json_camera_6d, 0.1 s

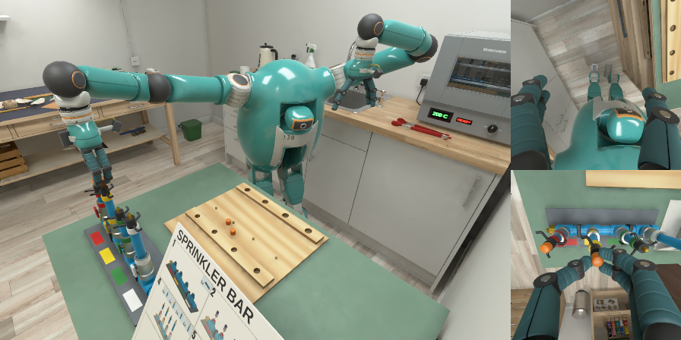R -383 20 673, 3 87 48, 72 32 -62, 7, tips 0 -13 144, 12 12 146, -12 11 146. L 337 -227 937, -2 84 54, -93 18 -31, 126, tips 0 75 145, 12 -74 147, -12 -74 147. Base. Camera 635, 2 -84 -53
{"right": {"position": [-0.383, 0.020, 0.673], "rotation": [0.692, -0.367, 0.621, 0.721, 0.318, -0.616], "gripper": 0.007, "thumb": [0.000, -0.013, 0.144], "index": [0.012, 0.012, 0.146], "middle": [-0.012, 0.011, 0.146]}, "left": {"position": [0.337, -0.227, 0.937], "rotation": [0.356, 0.506, -0.786, -0.934, 0.177, -0.310], "gripper": 0.126, "thumb": [0.000, 0.075, 0.145], "index": [0.012, -0.074, 0.147], "middle": [-0.012, -0.074, 0.147]}, "base": [0.000, 0.000, 0.000]}

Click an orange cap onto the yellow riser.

{"right": {"position": [-0.384, 0.023, 0.675], "rotation": [0.693, -0.367, 0.621, 0.721, 0.318, -0.616], "gripper": 0.000, "thumb": [0.000, -0.007, 0.142], "index": [0.012, 0.006, 0.144], "middle": [-0.012, 0.007, 0.144]}, "left": {"position": [0.337, -0.227, 0.937], "rotation": [0.356, 0.506, -0.786, -0.934, 0.177, -0.310], "gripper": 0.126, "thumb": [0.000, 0.075, 0.145], "index": [0.012, -0.074, 0.147], "middle": [-0.012, -0.074, 0.147]}, "base": [0.000, 0.000, 0.000]}
